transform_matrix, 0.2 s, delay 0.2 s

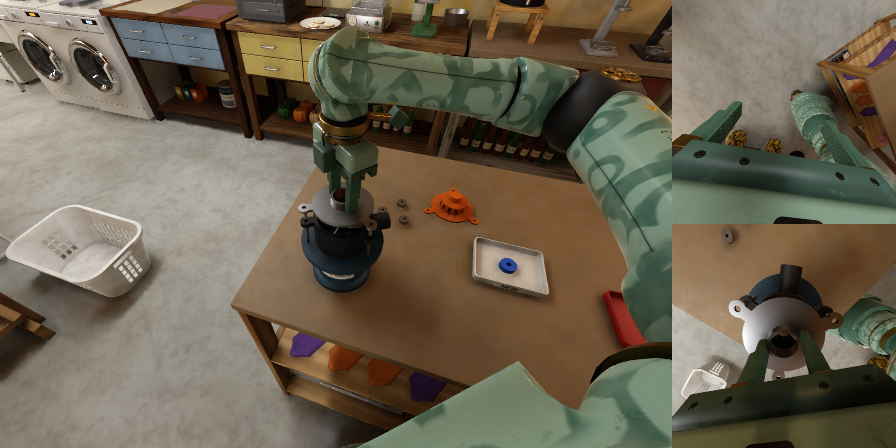R 466 -189 224, -1 0 -100, -99 -16 1, 43. L 404 402 358, 0 0 -100, 0 -100 0, 110. Base. Head -23 48. Camera 122 -31 573, 61 -26 -74, -39 -92 0
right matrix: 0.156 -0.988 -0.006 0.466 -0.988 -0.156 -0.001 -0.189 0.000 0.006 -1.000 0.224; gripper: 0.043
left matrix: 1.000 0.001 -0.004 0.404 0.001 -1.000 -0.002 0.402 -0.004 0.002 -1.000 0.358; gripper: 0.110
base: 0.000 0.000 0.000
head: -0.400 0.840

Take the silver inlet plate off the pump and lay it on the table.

right matrix: 0.157 -0.988 -0.003 0.450 -0.988 -0.157 -0.002 -0.204 0.001 0.003 -1.000 0.252; gripper: 0.033
